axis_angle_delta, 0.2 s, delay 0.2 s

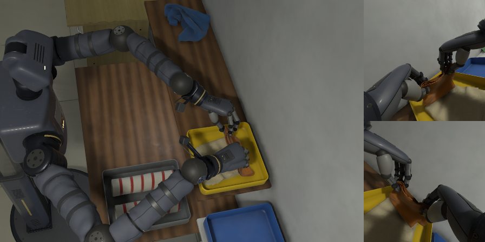R 656 -337 1336, 48 17 -86, 83 23 51, 0, tips 15 41 123, 19 55 126, 3 54 125, -13 48 122, -27 50 109. L 658 -243 1337, 32 -50 -81, -78 35 -52, 0, tips 16 -40 124, 23 -54 126, 4 -56 125, -13 -48 122, -27 -50 109. Base. Camera 217 -820 2424, 23 50 -84, 96 -24 12

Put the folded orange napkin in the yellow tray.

right position: -2.0 -0.1 -1.5; rotation: 0.05 1.00 -0.03 1.3; thumb: 0.3 2.3 -1.0; index: 0.1 -1.7 -0.7; middle: 0.1 -0.7 -0.3; ring: 0.0 0.0 0.0; little: 0.0 0.0 0.0
left position: -2.0 0.0 -1.5; rotation: 0.56 0.76 -0.32 1.4; gripper: 0.0; thumb: 0.2 -2.4 -1.1; index: -0.3 1.5 -0.7; middle: 0.1 0.7 -0.3; ring: 0.0 0.0 0.0; little: 0.0 0.0 0.0
base: 0.0 0.0 0.0
